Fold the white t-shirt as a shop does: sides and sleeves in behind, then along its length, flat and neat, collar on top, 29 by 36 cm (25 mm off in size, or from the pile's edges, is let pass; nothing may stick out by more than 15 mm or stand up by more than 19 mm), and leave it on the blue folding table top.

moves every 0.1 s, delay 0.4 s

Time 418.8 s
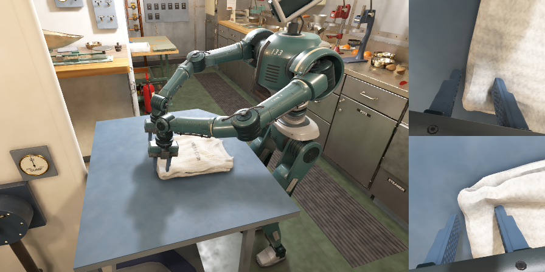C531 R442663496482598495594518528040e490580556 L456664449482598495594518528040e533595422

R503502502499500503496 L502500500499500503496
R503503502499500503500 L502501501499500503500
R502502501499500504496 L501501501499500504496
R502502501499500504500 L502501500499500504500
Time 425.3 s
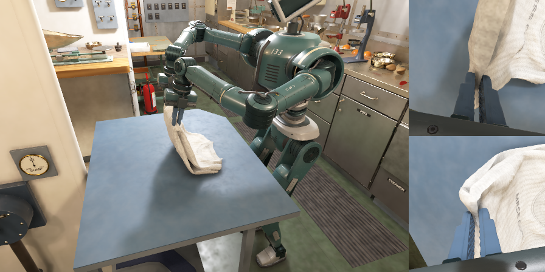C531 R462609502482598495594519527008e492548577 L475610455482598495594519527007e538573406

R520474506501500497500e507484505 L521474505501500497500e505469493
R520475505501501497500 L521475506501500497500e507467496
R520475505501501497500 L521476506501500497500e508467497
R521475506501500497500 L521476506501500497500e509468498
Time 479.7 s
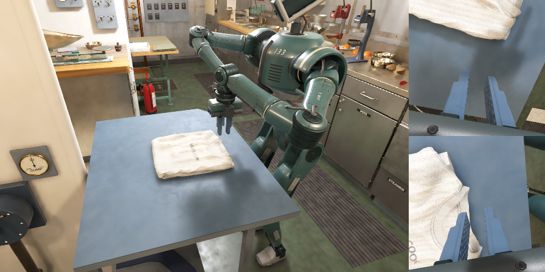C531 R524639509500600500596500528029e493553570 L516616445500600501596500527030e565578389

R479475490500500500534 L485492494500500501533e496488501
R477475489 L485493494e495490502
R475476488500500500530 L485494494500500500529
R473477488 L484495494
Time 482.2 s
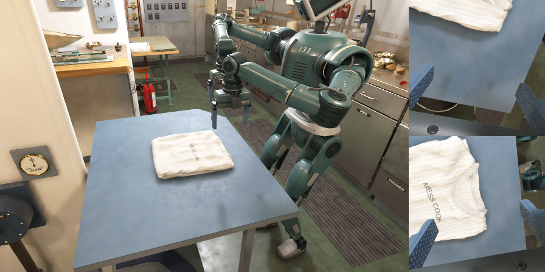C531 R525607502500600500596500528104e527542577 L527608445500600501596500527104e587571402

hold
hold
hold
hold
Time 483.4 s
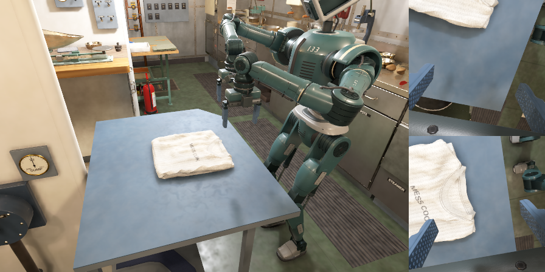C531 R529607504500600500596500528104e531542578 L532608446500600501596500527104e592571403

hold
hold
hold
hold
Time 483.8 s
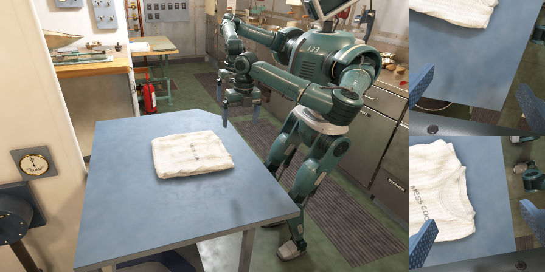C531 R530607504500600500596500528104e531542578 L532608446500600501596500527104e592571403

hold
hold
hold
hold
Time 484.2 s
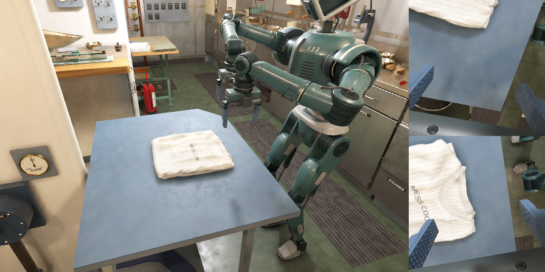C531 R530607504500600500596500528104e531542578 L532608446500600501596500527104e592571403

done
